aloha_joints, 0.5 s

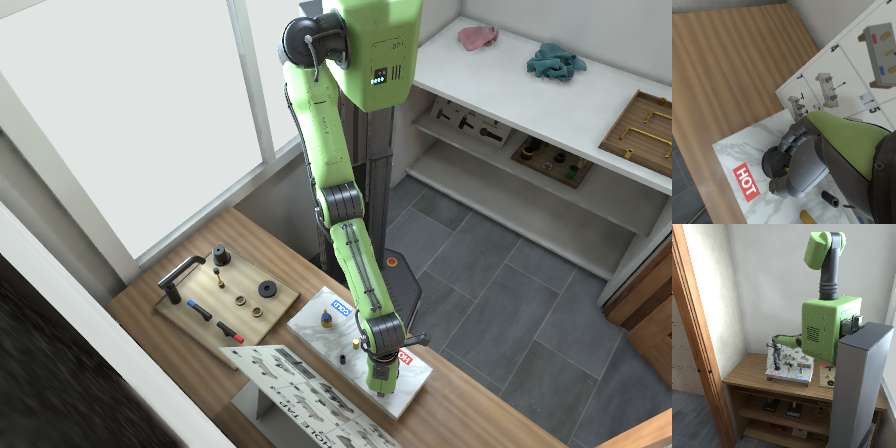R joints 42 2 38 -75 31, 589 -168 120, -44 30 -85, 72 -44 -53, 41, tips 15 18 125, 24 72 126, 6 75 125, -10 43 56. Torso joints 932. Camera 915 -378 1160, -59 18 -79, 33 94 -3
[0.727, 0.038, 0.660, -1.301, 0.539, 0.43, 0.015, 0.018, 0.125, 0.024, 0.072, 0.126, 0.006, 0.075, 0.125, -0.010, 0.043, 0.056, 0.932]

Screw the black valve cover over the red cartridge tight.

[0.638, 0.046, 0.820, -1.485, 1.614, 0.28, 0.018, 0.035, 0.122, 0.023, 0.068, 0.124, 0.006, 0.066, 0.123, -0.010, 0.043, 0.056, 0.932]
